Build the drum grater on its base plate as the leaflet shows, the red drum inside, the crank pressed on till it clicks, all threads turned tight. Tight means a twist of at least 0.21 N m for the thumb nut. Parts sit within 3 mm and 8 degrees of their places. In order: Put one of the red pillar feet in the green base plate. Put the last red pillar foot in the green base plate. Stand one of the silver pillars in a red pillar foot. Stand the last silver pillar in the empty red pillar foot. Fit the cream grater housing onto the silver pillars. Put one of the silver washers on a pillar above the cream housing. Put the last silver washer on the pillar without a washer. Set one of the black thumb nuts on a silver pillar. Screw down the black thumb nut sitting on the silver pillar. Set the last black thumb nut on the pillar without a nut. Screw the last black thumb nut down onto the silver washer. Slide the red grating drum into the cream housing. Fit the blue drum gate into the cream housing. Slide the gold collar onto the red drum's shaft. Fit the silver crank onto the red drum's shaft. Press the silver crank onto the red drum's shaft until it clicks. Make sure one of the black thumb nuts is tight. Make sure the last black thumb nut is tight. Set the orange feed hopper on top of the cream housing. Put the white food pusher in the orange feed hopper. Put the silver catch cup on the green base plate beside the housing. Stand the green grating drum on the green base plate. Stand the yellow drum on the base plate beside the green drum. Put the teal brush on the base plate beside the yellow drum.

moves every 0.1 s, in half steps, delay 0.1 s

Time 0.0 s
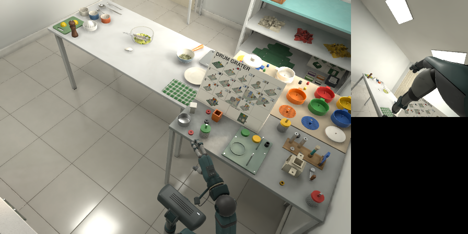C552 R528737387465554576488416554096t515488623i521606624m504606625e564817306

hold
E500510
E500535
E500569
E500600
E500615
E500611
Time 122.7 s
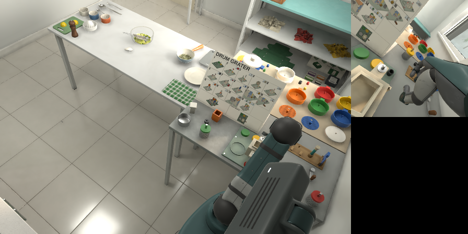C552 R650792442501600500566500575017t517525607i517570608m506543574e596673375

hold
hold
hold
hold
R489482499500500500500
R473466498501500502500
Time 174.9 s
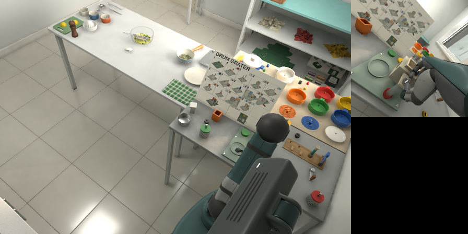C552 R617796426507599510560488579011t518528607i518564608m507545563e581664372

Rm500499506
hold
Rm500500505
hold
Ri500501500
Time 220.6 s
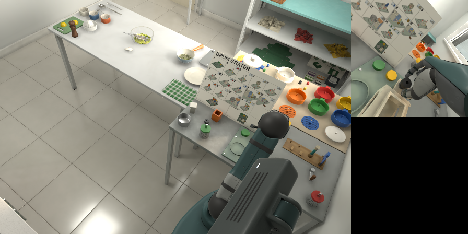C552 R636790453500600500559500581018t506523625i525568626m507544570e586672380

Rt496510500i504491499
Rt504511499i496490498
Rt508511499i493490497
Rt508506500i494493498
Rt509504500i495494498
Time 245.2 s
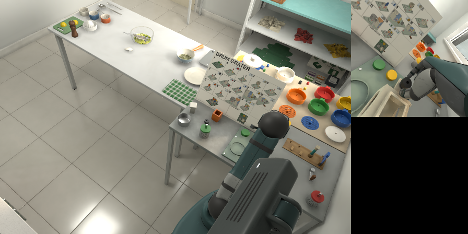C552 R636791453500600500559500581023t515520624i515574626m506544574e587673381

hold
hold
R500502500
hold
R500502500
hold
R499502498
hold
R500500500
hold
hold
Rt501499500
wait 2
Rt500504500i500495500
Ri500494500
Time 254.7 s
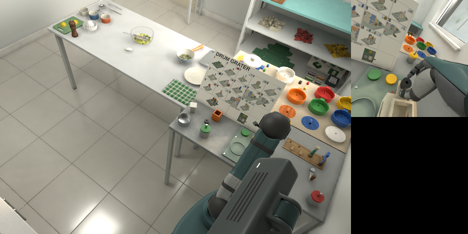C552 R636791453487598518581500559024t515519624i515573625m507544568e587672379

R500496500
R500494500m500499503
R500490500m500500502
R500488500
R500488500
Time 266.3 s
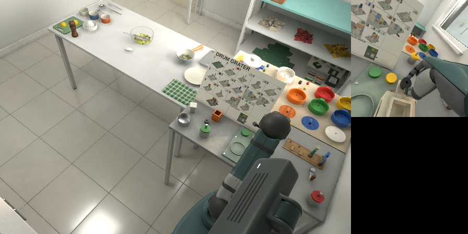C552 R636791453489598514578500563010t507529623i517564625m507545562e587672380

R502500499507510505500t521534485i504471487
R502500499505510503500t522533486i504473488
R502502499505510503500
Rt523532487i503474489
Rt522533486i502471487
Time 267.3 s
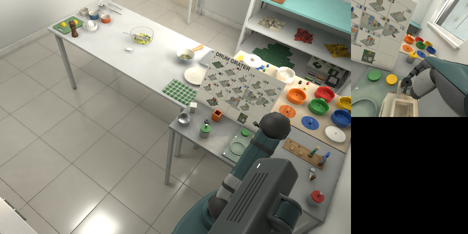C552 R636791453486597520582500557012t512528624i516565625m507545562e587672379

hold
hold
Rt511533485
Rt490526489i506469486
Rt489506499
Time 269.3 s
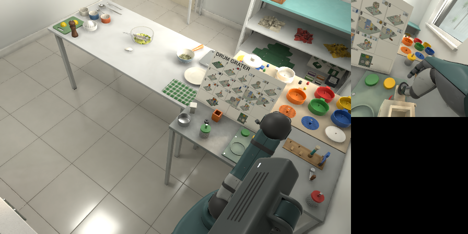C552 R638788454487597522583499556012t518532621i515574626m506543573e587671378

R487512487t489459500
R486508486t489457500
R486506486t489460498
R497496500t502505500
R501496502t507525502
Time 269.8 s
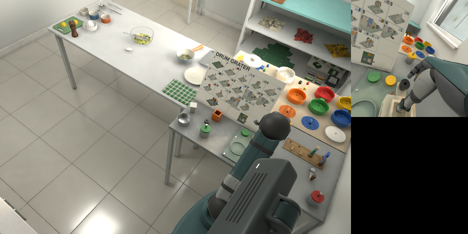C552 R636788453486597520583500556052t507491622i515573625m506543574e587671378

Rt508527502
Rt504517500
Rt502508499
hold
hold
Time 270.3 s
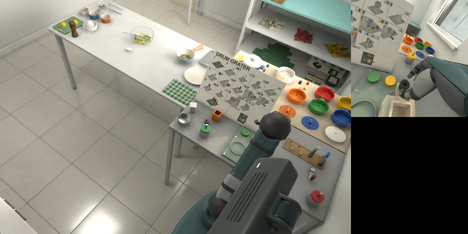C552 R636788453486597520583500556023t515520624i515573625m506543574e586671378

R483488501500496500500t500497500i500503500
R463476501499492498500
R431470503496482495500
R405470508495472494500
R386474521492466493500
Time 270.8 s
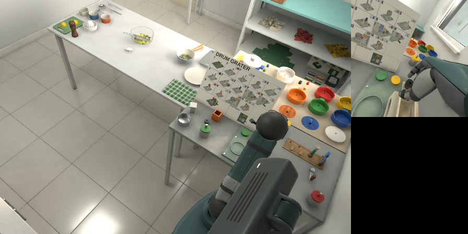C552 R626783453487598518577499563026t515518624i515576625m506543574e582667376

R381480530492462493500
R382488544493460491500
R386496559493458491500
R393504574493458491500
R400514586494462492500
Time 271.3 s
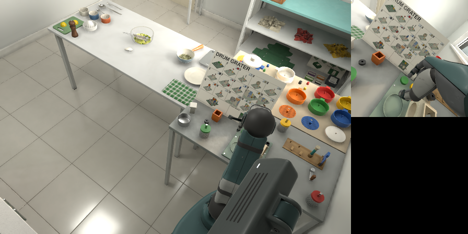C552 R598780463490599507551499586027t515518624i515576625m506543574e570663376

R409524592497466492500
R417534595497468492500
R426546596497470492500
R433558593498474494500
R443572586501480494500
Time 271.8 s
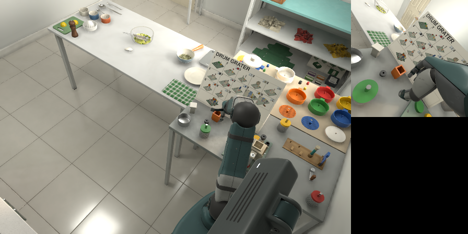C552 R578788486497600500523501597027t515518624i515576625m506543574e564673391

R451584574501484494500
R465590556500488497500
R477586536500492497500
R488566517
R497542505
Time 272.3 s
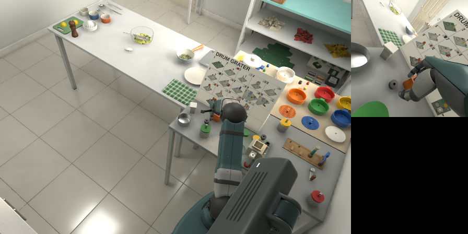C552 R568809500500600499511501599027t515518624i515576625m506543574e561693408

R500522500
R501512502
hold
hold
hold
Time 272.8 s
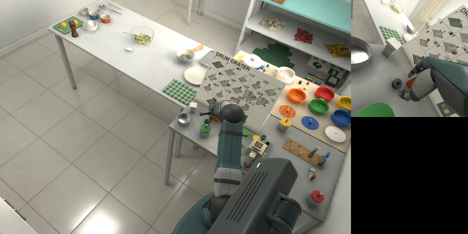C552 R568813501500600500511500599027t515518624i515576625m506543574e561698410

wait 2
R488512501500498500500
R480526500
R484536502500498500500
R493540501t500505500i500495500
R497528500
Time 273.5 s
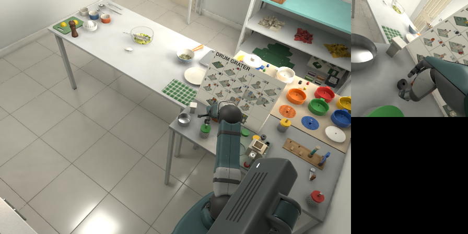C552 R566819501500600499510500600026t515518624i515576625m506543574e560701412

R499516498t500505500
hold
Rt501506499i501494499m500500498
Rt500501500i500498500m500501500
Rt501505499i501495499m500500499
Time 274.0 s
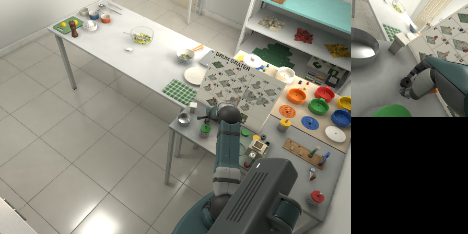C552 R565822501500600500510500600016t515525624i515569625m506543573e560704413

Rt500502501i500498501m500500502
Rt500503501
Rt500501500i500499500m500500501
Rt500505498i500495498m500500498
Rt500506498i500494498m500500497
Rt500508498i500492498m500500497
Ri501493499m500500497
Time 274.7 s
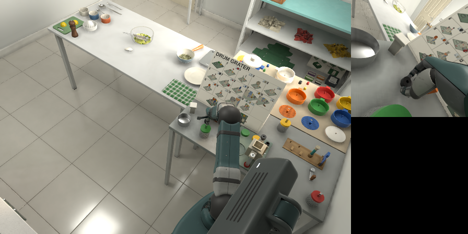C552 R565822501500600500510500600013t515527624i515567625m507543573e560704413

Rm500500497
Rm500500497
R500496500m500500497
R502476499
R507454492m500500497
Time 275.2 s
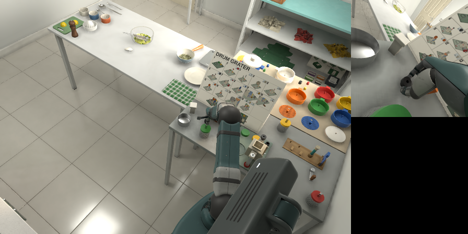C552 R565822501500600500510500600013t515527624i515567625m507543568e560704413

R519434472500504500500
R535426450500508500500t501507499m500500497
R548428432500512500500
R555436418498514501500
R560446412498514501500m500501499
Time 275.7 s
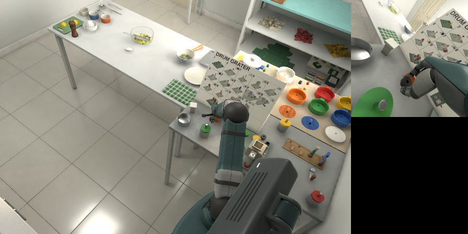C552 R572806492500600500514500599013t515527624i515567625m507543564e563688404

R564452407500516500500
R567458404500518500500
R567462404498518501500
R569466403498520501500
R570468402498520501500
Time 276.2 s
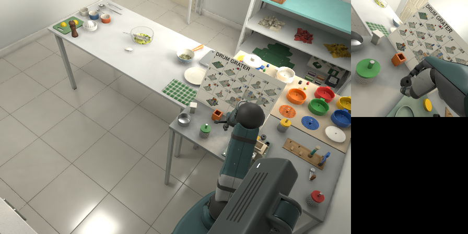C552 R587794469499600501529499596013t515527624i515567625m507544563e568671388

R572472400498522501500
R572474400498524501500
R572478400498526501500
R572480400500526500500
R565488411499524498500
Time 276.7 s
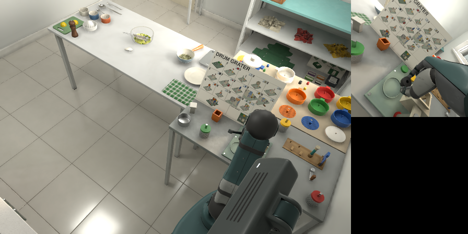C552 R604786444498600501548500588013t515527624i515567625m507544563e572661371

R555494424499520498500
R540498448497514500500
R525502467498510501500
R515504483
R508504491
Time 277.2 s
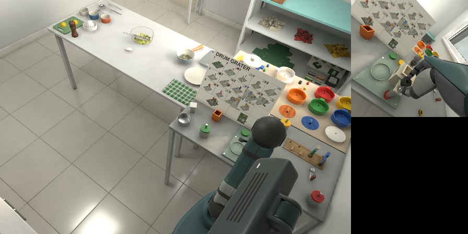C552 R615785427498600501561500579013t515527624i515567625m507544563e573658363

R505502496499500498500
hold
hold
hold
hold
R500506500501504502500
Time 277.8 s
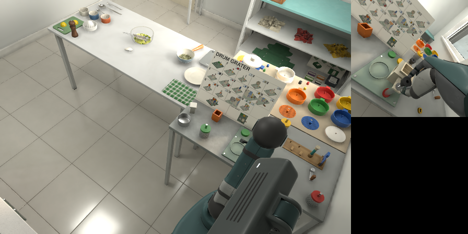C552 R616785426499600501562500579013t515527624i515567625m507544563e574658363

R502512499504506502500
R502512499
R500510500
R500508500
R500508500
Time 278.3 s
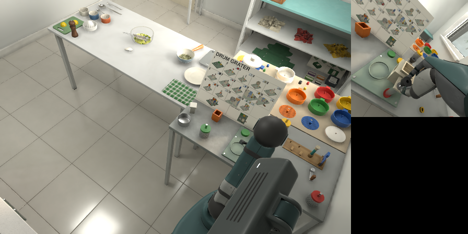C552 R617787426498600503564499577013t515527624i515567625m507544563e575659364

R500512500
R500516500t501505499i501495499
R500514500t500502500i500498500
Rt500499500i500501500
Rt500498500i500504500
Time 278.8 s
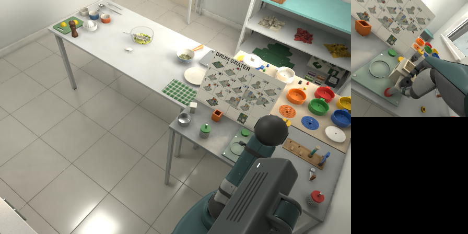C552 R617790426498600503564499577015t515525625i515566625m507544563e577660366

Rt500498500i500505500
Ri500503500
hold
R500500500
hold
R500500503496494498500
R500500503493490495500
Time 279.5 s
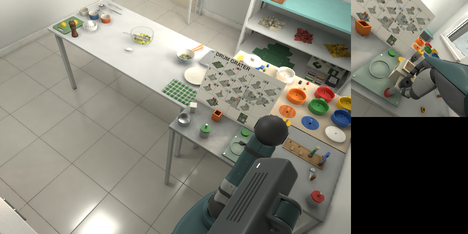C552 R617790426498600503564499577019t515523625i515571625m507544563e577660366

R500500503496492495500
hold
Rt501500499
hold
Rt501502499i500496500m499499511
R500500500t499500500
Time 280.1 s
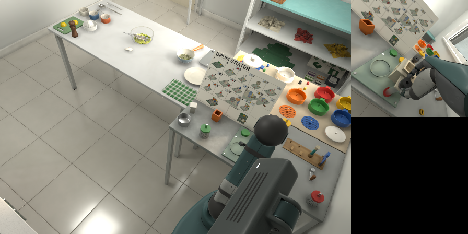C552 R617790427500600500560500580020t515522624i515571625m507544563e577661367

Rt500499500i500496500
Ri500496500m500501503
Ri500496500
Ri500496500
Ri500495500
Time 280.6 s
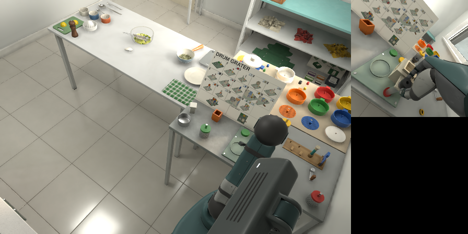C552 R617790427500600500560500580018t515522624i516566625m506543574e577661367

Rt500502500i500498499
Rt500507499i500494498m500500498
Rt500504500i500497499m500500497
hold
Ri501496499m500500497
Rm500500497
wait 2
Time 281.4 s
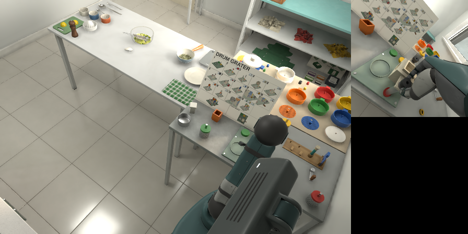C552 R617790427500600500560500580016t515523624i516564625m506544569e577661367

hold
hold
Rt500504499m500500499
hold
Rm500500498
Ri500495499
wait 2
Ri501497499m500500502
Rt500496500i500504500m500500503
Rt498495500i502505500m500500503
Rt493497500i507503500m500500503
Rt487501500i513498500
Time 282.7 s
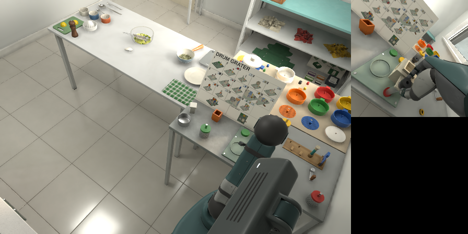C552 R617790427500600500560500580019t515521624i516567625m506544569e577661367

Rt485506500i515494500m500500502
Rt489508500i510493500m500500502
Rt497509500i503492499
Rt504510499i497490498
Rt507510499i494490497m500501501
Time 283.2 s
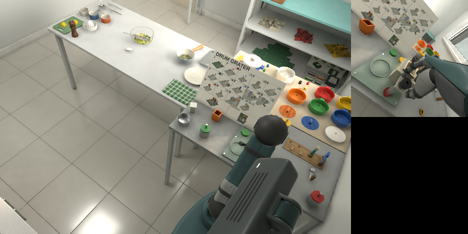C552 R617790427500600500560500580011t499526624i532561625m506544572e577661367

Rt508506500i495493498
Rt507504500i495494498
Rt508503500i494495498m500500501
Rt509504499i493495498
Rt510504499i492495498
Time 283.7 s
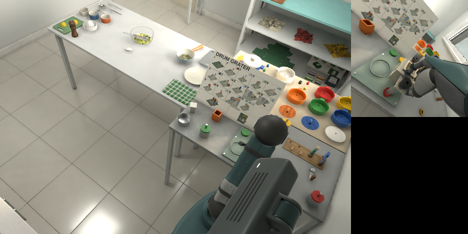C552 R617790427500600500560500580007t503529624i528559625m506544573e577661367

Rt511505498i493494497
Rt511506498i493493497
Rt510507498
Rt509508498i497492498
Rt504498500i498502500
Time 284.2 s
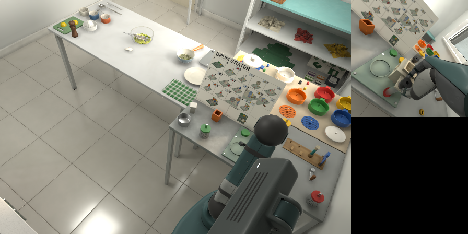C552 R617790427500600500560500580014t513524624i517563625m506544574e577661367

Rt503495500i498505500
Rt501495500i499505500
Rt496496500i503503500
Rt488500500i510500500
Rt483505500i515496500
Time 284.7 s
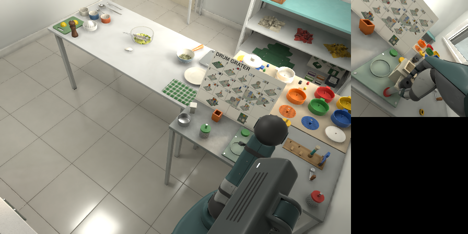C552 R617790427500600500560500580022t516519624i515568625m506544574e577661367

Rt484507500i514493500
Rt492508500i507492500
Rt501510500i499491499
Rt507511499i495489497
Rt509508500i495492498
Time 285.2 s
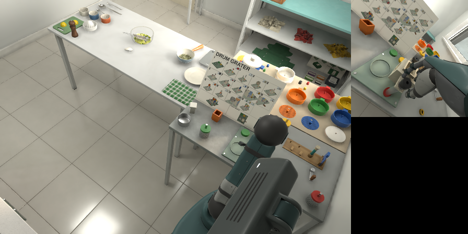C552 R617790427500600500560500580009t499527624i531560625m506544574e577661367

Rt507505500
Rt508504500i495494498
Rt509504499i494494497
Rt510504498i492495497
Rt511504498i492494497
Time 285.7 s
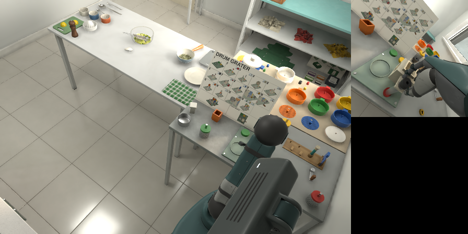C552 R617790427500600500560500580008t503529624i528560626m506544574e577661367

Rt511505498i492494497
Rt511507498i494493497
Rt509508498i496492498
Rt505499500i497501500
Rt503496500i498503500
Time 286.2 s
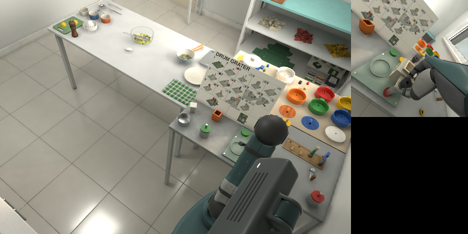C552 R617790427500600500560500580014t514524624i516564625m506544574e577661367

Rt502494500i499505500
R500500500t499496500i501504500
Rt492498500i508502500
Rt485503500i514497500
Rt483507500i516493500
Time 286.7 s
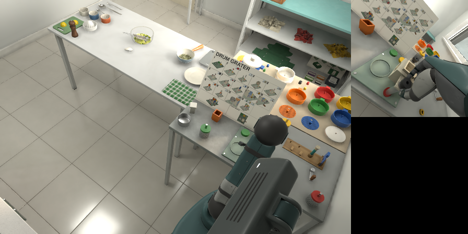C552 R617790427500600500560500580022t514519624i517569625m506544574e577661367

Rt489508500i510492500
Rt498509500i502491499
Rt505511500i496490498
Rt507510499i494490497
Rt507506500i495493498
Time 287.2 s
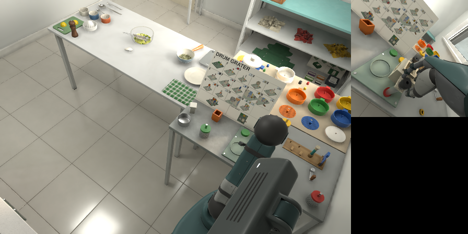C552 R617790427500600500560500580007t500529624i531559625m506544574e577661367

Rt508504499i495494498
Rt508504499i494494498
Rt510504499i493495498
Rt510505499i492495498
Rt511506498i492494497
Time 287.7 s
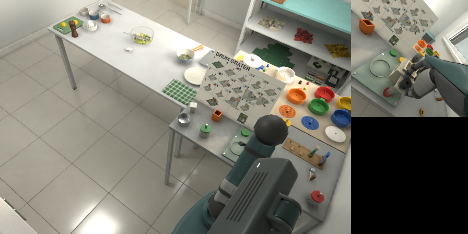C552 R617790427500600500560500580011t505527624i525561626m506544574e577661367

Rt511507498i493493497
Rt511508498i495492497
hold
Rt504498500i498502500
Rt502495500i499505500
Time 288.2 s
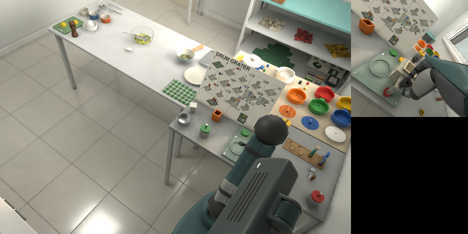C552 R617790427500600500560500580015t516524624i515564625m506544574e577661367

Rt500495500
Rt495497500i505503500
Rt487501500i512499500
Rt483505500i516495500
Rt486508500i513493500
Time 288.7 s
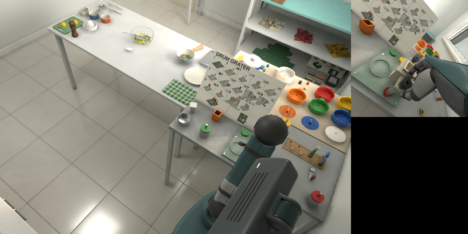C552 R617790427500600500560500580021t508520624i523568626m506544574e577661367

Rt494508499i505492499
Rt503510499i498490498
Rt507511499i494489497
Rt508506500i495492498
Ri495494498
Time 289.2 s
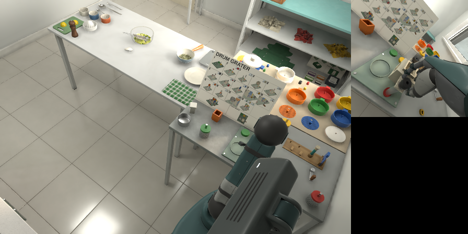C552 R617790427500600500560500580006t501530624i530558625m506544574e577661367

Rt508504500i495494498
Rt509504499i494495498
Rt511504499i493495498
Rt512505498i492495497
Rt512506498i492494497
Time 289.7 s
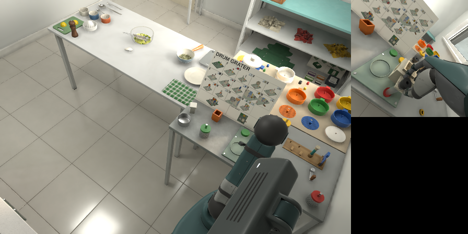C552 R617790427500600500560500580011t506526624i524561626m506544574e577661367

Rt511507498i493493497
Rt509508498i496492498
Rt505499500i498501500
Rt503496500i499504500
Rt502495500i499505500
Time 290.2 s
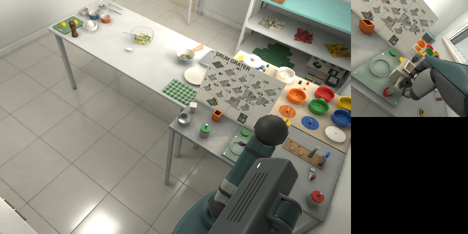C552 R617790427500600500560500580016t515523624i515565625m506544574e577661367

Rt498496500i502504500
Rt490499500i509501500
Rt484504500i515496500
Rt484507500i516493500
Rt491508500i509492500
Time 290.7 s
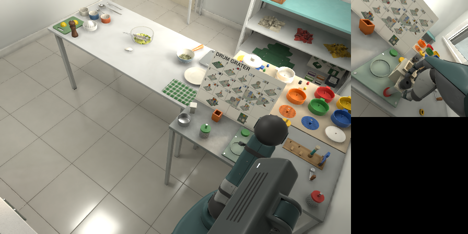C552 R617790427500600500560500580019t505521624i526567625m506544574e577661367

Rt499509500i500491499
Rt506511500i495489498
Rt507510499i494490497
Rt507505500i495493498
Rt508504500i495495498
